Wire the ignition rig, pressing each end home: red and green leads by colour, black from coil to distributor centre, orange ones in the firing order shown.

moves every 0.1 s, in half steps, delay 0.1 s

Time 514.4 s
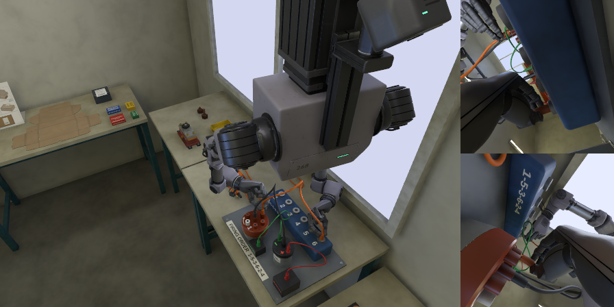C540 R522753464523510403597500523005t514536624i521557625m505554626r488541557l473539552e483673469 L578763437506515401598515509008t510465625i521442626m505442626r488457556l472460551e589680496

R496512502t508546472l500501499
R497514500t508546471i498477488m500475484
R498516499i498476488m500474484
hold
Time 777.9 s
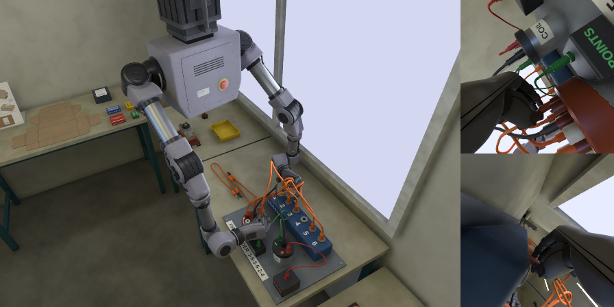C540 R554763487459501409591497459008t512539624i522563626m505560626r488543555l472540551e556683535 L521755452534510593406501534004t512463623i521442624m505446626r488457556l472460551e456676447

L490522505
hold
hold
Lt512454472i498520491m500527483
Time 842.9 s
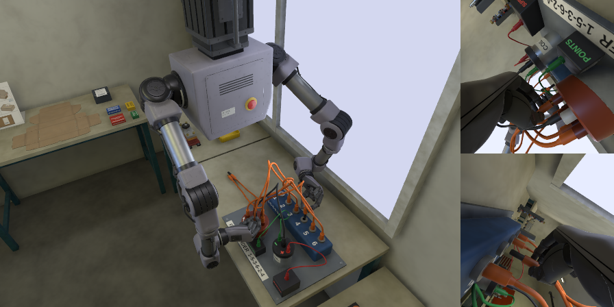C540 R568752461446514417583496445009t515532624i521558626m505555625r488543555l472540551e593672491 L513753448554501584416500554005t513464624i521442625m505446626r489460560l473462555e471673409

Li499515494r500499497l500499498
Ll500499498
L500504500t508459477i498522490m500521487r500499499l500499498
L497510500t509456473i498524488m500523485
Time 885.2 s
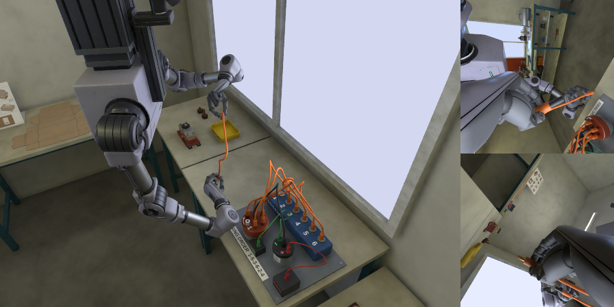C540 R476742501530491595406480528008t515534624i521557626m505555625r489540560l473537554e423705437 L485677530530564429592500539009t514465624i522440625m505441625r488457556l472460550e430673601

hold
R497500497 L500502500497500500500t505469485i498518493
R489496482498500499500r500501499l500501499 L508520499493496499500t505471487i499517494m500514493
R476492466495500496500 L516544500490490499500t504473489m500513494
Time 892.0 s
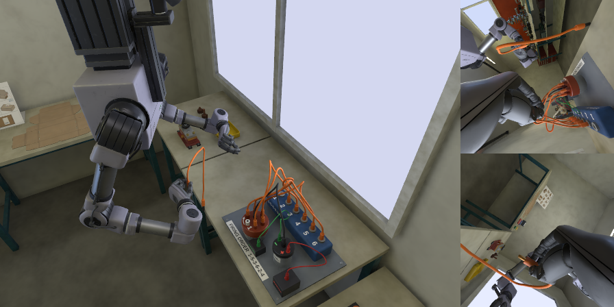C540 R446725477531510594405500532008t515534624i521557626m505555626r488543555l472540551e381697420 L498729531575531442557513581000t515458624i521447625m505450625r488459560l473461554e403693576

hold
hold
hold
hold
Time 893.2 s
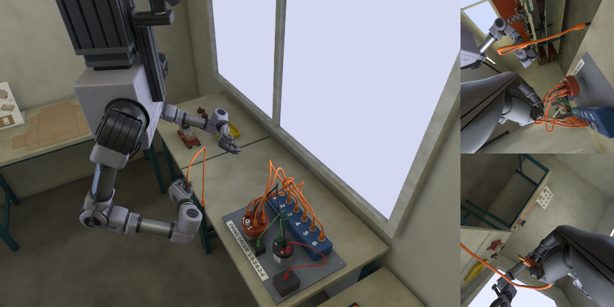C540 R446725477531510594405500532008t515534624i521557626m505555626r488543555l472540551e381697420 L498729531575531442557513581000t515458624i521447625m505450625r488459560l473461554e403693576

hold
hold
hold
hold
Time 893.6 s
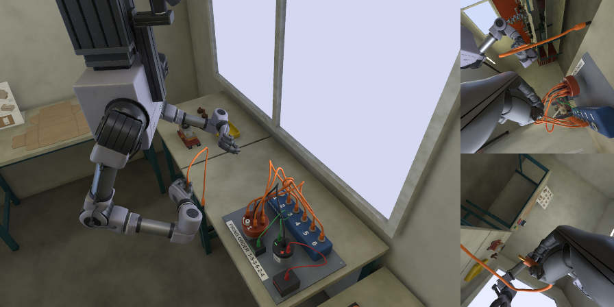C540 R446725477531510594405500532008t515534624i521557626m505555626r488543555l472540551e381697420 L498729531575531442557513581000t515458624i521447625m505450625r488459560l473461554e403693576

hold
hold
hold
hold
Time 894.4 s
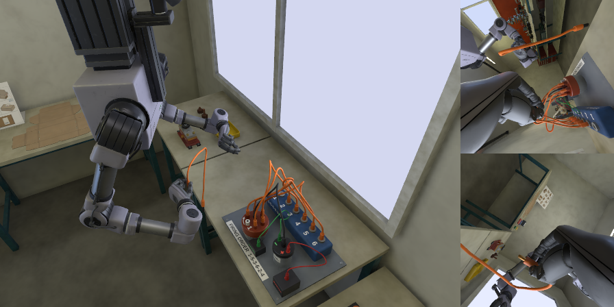C540 R446725477531510594405500532008t515534624i521557626m505555626r488543555l472540551e381697420 L498729531575531442557513581000t515458624i521447625m505450625r488459560l473461554e403693576

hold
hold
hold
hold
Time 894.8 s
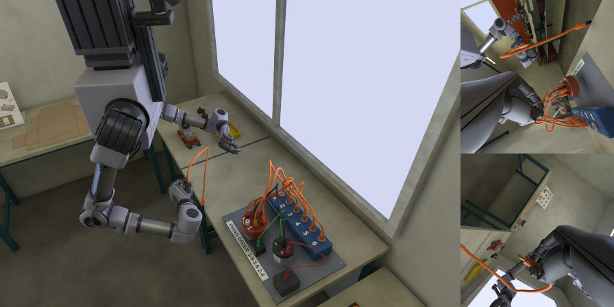C540 R446725477531510594405500532008t515534624i521557626m505555626r488543555l472540551e381697420 L498729531575531442557513581000t515458624i521447625m505450625r488459560l473461554e403693576

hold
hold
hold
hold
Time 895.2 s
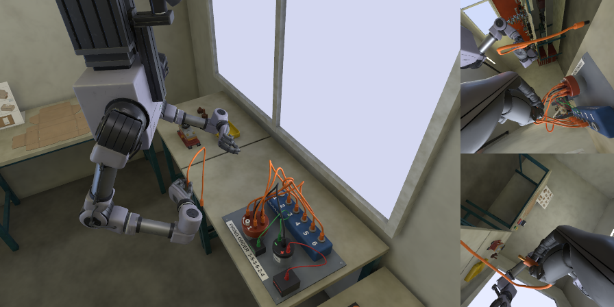C540 R446725477531510594405500532008t515534624i521557626m505555626r488543555l472540551e381697420 L498729531575531442557513581000t515458624i521447625m505450625r488459560l473461554e403693576

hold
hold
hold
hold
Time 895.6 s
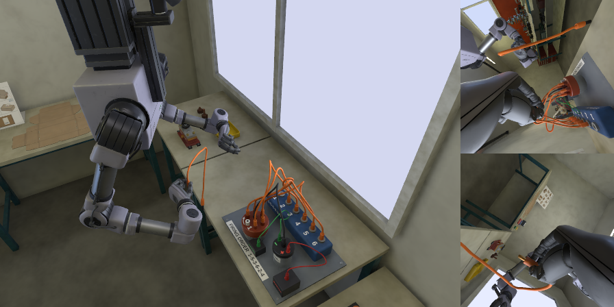C540 R446725477531510594405500532008t515534624i521557626m505555626r488543555l472540551e381697420 L498729531575531442557513581000t515458624i521447625m505450625r488459560l473461554e403693576

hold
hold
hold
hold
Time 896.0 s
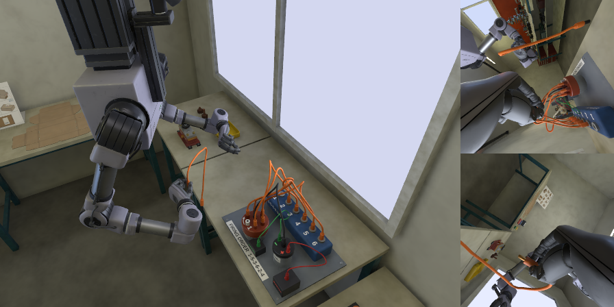C540 R446725477531510594405500532008t515534624i521557626m505555626r488543555l472540551e381697420 L498729531575531442557513581000t515458624i521447625m505450625r488459560l473461554e403693576

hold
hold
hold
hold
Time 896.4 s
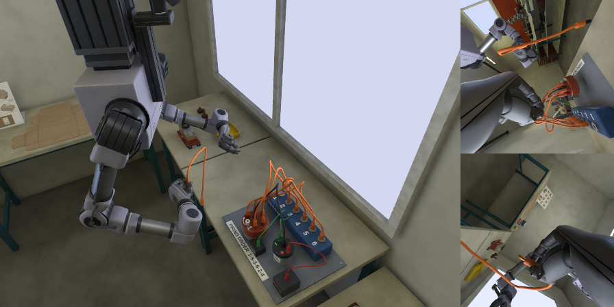C540 R446725477531510594405500532008t515534624i521557626m505555626r488543555l472540551e381697420 L498729531575531442557513581000t515458624i521447625m505450625r488459560l473461554e403693576

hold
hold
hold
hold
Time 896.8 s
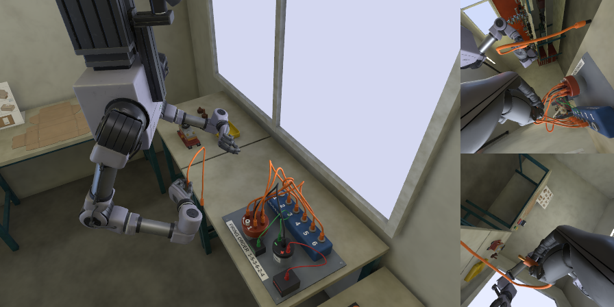C540 R446725477531510594405500532008t515534624i521557626m505555626r488543555l472540551e381697420 L498729531575531442557513581000t515458624i521447625m505450625r488459560l473461554e403693576

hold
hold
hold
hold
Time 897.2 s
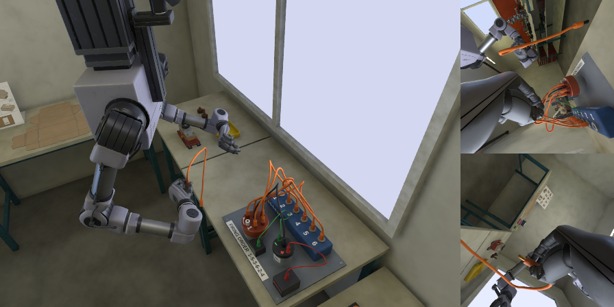C540 R446725477531510594405500532008t515534624i521557626m505555626r488543555l472540551e381697420 L498729531575531442557513581000t515458624i521447625m505450625r488459560l473461554e403693576

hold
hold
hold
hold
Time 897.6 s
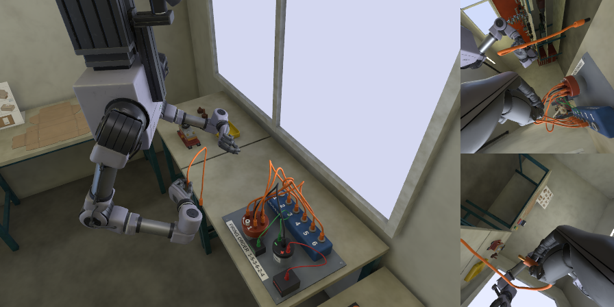C540 R446725477531510594405500532008t515534624i521557626m505555626r488543555l472540551e381697420 L498729531575531442557513581000t515458624i521447625m505450625r488459560l473461554e403693576

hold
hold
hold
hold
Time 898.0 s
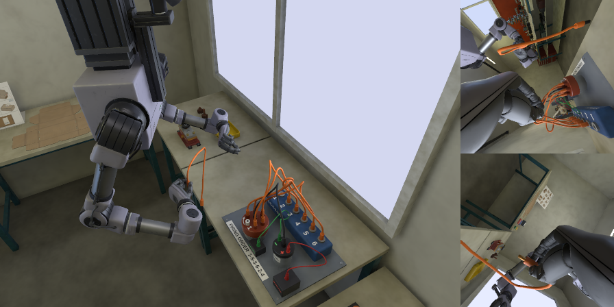C540 R446725477531510594405500532008t515534624i521557626m505555626r488543555l472540551e381697420 L498729531575531442557513581000t515458624i521447625m505450625r488459560l473461554e403693576

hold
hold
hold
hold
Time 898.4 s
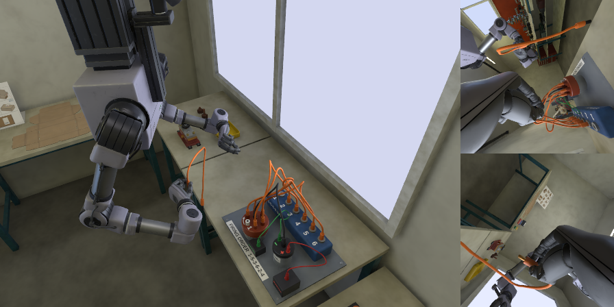C540 R446725477531510594405500532008t515534624i521557626m505555626r488543555l472540551e381697420 L498729531575531442557513581000t515458624i521447625m505450625r488459560l473461554e403693576

hold
hold
hold
hold
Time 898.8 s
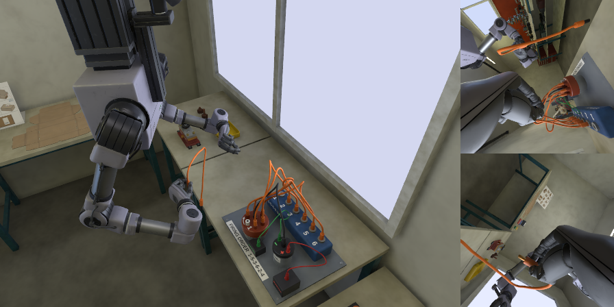C540 R446725477531510594405500532008t515534624i521557626m505555626r488543555l472540551e381697420 L498729531575531442557513581000t515458624i521447625m505450625r488459560l473461554e403693576

hold
hold
hold
hold
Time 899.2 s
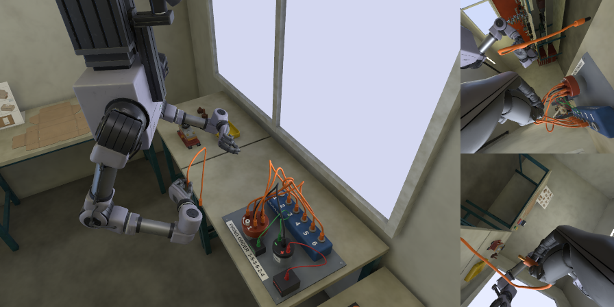C540 R446725477531510594405500532008t515534624i521557626m505555626r488543555l472540551e381697420 L498729531575531442557513581000t515458624i521447625m505450625r488459560l473461554e403693576

hold
hold
hold
hold
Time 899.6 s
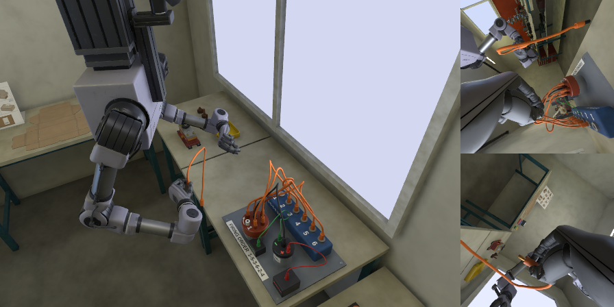C540 R446725477531510594405500532008t515534624i521557626m505555626r488543555l472540551e381697420 L498729531575531442557513581000t515458624i521447625m505450625r488459560l473461554e403693576

hold
hold
hold
hold
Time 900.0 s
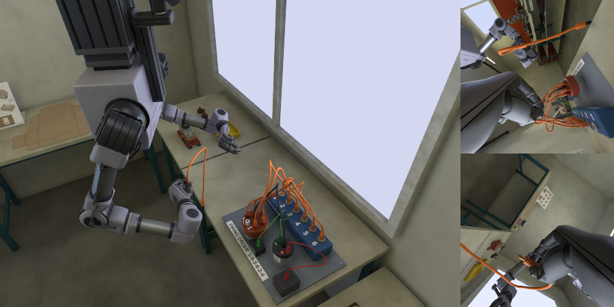C540 R446725477531510594405500532008t515534624i521557626m505555626r488543555l472540551e381697420 L498729531575531442557513581000t515458624i521447625m505450625r488459560l473461554e403693576

hold
hold
hold
hold
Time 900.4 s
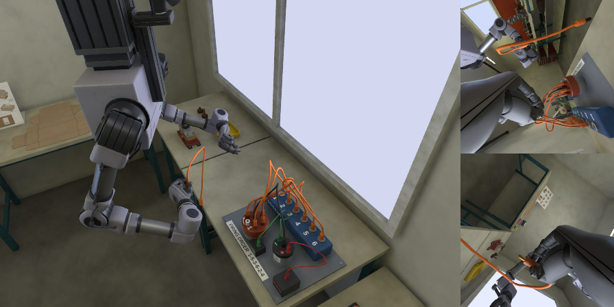C540 R446725477531510594405500532008t515534624i521557626m505555626r488543555l472540551e381697420 L498729531575531442557513581000t515458624i521447625m505450625r488459560l473461554e403693576

hold
hold
hold
hold
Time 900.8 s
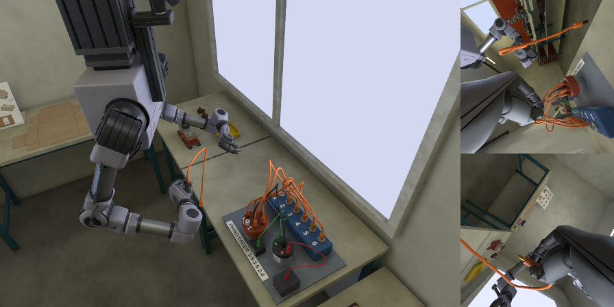C540 R446725477531510594405500532008t515534624i521557626m505555626r488543555l472540551e381697420 L498729531575531442557513581000t515458624i521447625m505450625r488459560l473461554e403693576

hold
hold
hold
hold
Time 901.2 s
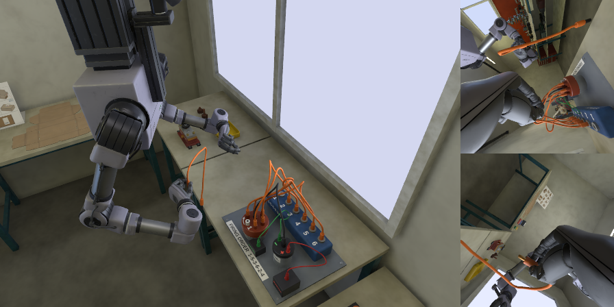C540 R446725477531510594405500532008t515534624i521557626m505555626r488543555l472540551e381697420 L498729531575531442557513581000t515458624i521447625m505450625r488459560l473461554e403693576

hold
hold
hold
hold
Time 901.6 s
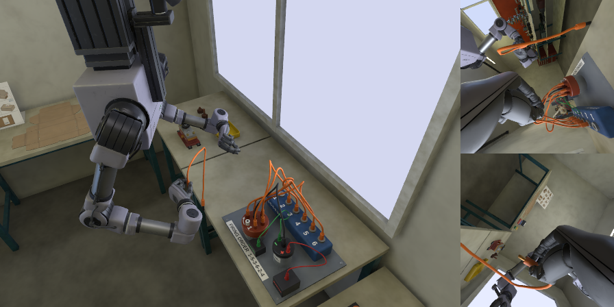C540 R446725477531510594405500532008t515534624i521557626m505555626r488543555l472540551e381697420 L498729531575531442557513581000t515458624i521447625m505450625r488459560l473461554e403693576

hold
hold
hold
hold
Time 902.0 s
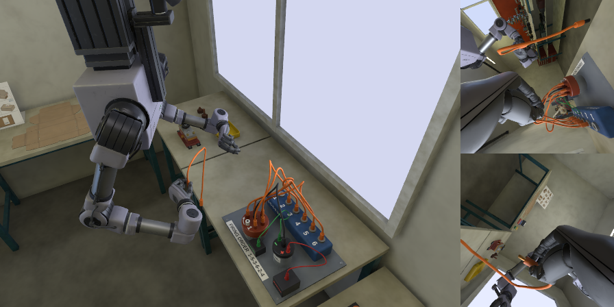C540 R446725477531510594405500532008t515534624i521557626m505555626r488543555l472540551e381697420 L498729531575531442557513581000t515458624i521447625m505450625r488459560l473461554e403693576

hold
hold
hold
hold
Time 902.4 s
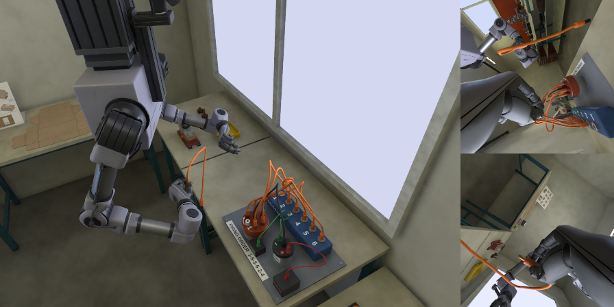C540 R446725477531510594405500532008t515534624i521557626m505555626r488543555l472540551e381697420 L498729531575531442557513581000t515458624i521447625m505450625r488459560l473461554e403693576

hold
hold
hold
hold
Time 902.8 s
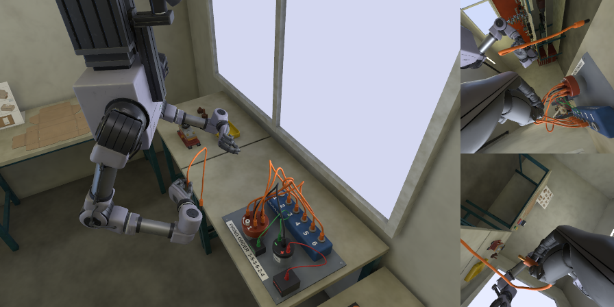C540 R446725477531510594405500532008t515534624i521557626m505555626r488543555l472540551e381697420 L498729531575531442557513581000t515458624i521447625m505450625r488459560l473461554e403693576

hold
hold
hold
hold
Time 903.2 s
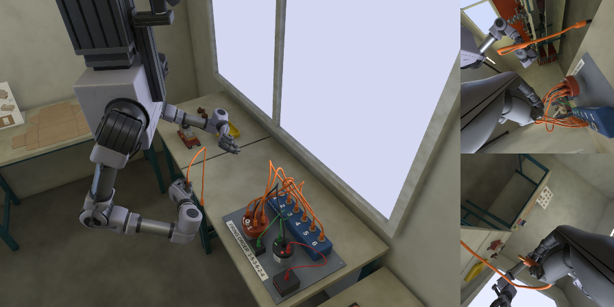C540 R446725477531510594405500532008t515534624i521557626m505555626r488543555l472540551e381697420 L498729531575531442557513581000t515458624i521447625m505450625r488459560l473461554e403693576

hold
hold
hold
hold
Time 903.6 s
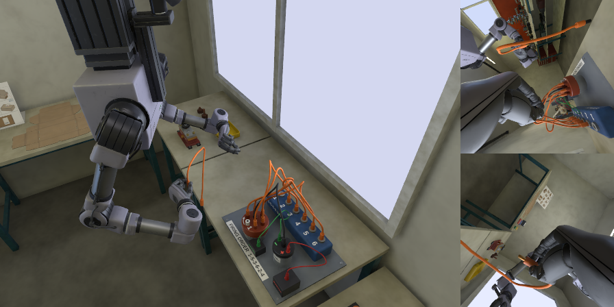C540 R446725477531510594405500532008t515534624i521557626m505555626r488543555l472540551e381697420 L498729531575531442557513581000t515458624i521447625m505450625r488459560l473461554e403693576

hold
hold
hold
hold
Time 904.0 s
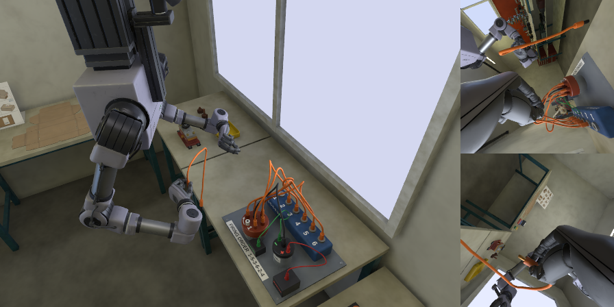C540 R446725477531510594405500532008t515534624i521557626m505555626r488543555l472540551e381697420 L498729531575531442557513581000t515458624i521447625m505450625r488459560l473461554e403693576

hold
hold
hold
hold
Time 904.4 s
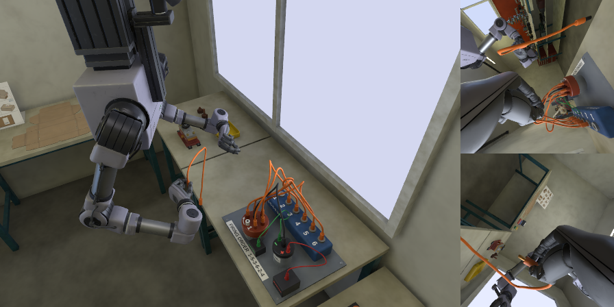C540 R446725477531510594405500532008t515534624i521557626m505555626r488543555l472540551e381697420 L498729531575531442557513581000t515458624i521447625m505450625r488459560l473461554e403693576

hold
hold
hold
hold
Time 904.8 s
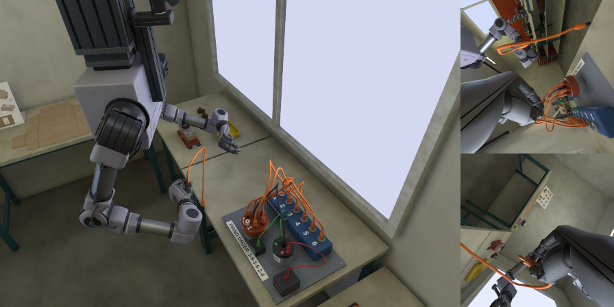C540 R446725477531510594405500532008t515534624i521557626m505555626r488543555l472540551e381697420 L498729531575531442557513581000t515458624i521447625m505450625r488459560l473461554e403693576

hold
hold
hold
hold
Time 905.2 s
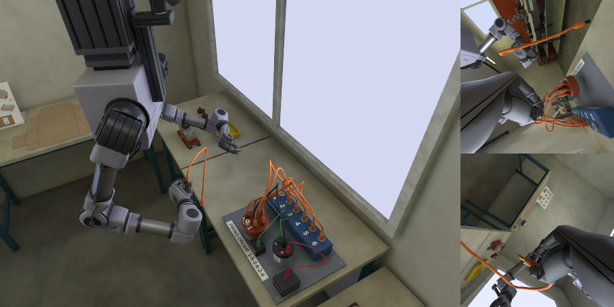C540 R446725477531510594405500532008t515534624i521557626m505555626r488543555l472540551e381697420 L498729531575531442557513581000t515458624i521447625m505450625r488459560l473461554e403693576

hold
hold
hold
hold
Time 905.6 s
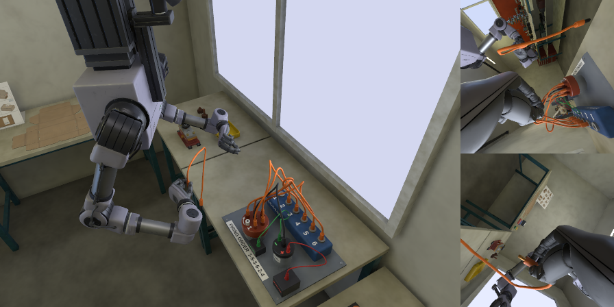C540 R446725477531510594405500532008t515534624i521557626m505555626r488543555l472540551e381697420 L498729531575531442557513581000t515458624i521447625m505450625r488459560l473461554e403693576

hold
hold
hold
hold
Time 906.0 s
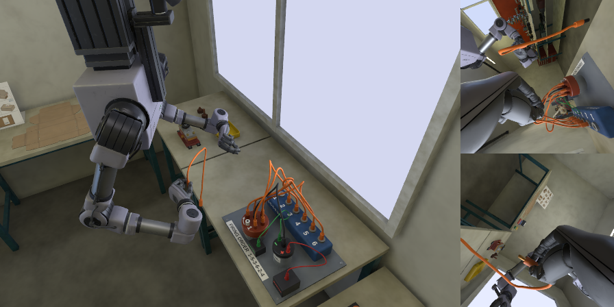C540 R446725477531510594405500532008t515534624i521557626m505555626r488543555l472540551e381697420 L498729531575531442557513581000t515458624i521447625m505450625r488459560l473461554e403693576

hold
hold
hold
hold
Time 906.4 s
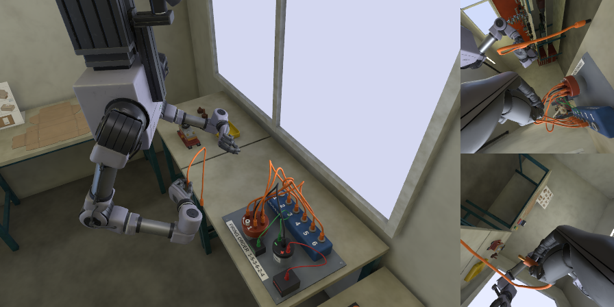C540 R446725477531510594405500532008t515534624i521557626m505555626r488543555l472540551e381697420 L498729531575531442557513581000t515458624i521447625m505450625r488459560l473461554e403693576

hold
hold
hold
hold
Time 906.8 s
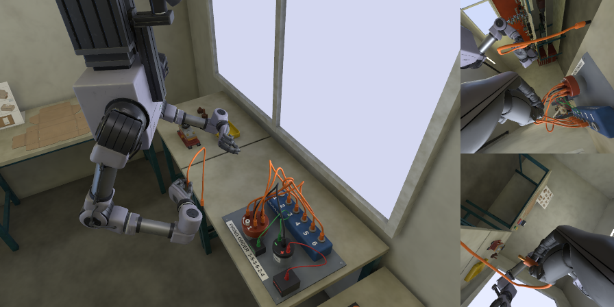C540 R446725477531510594405500532008t515534624i521557626m505555626r488543555l472540551e381697420 L498729531575531442557513581000t515458624i521447625m505450625r488459560l473461554e403693576

hold
hold
hold
hold
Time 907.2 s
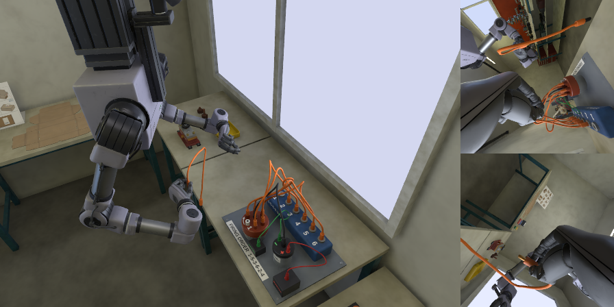C540 R446725477531510594405500532008t515534624i521557626m505555626r488543555l472540551e381697420 L498729531575531442557513581000t515458624i521447625m505450625r488459560l473461554e403693576

hold
hold
hold
hold
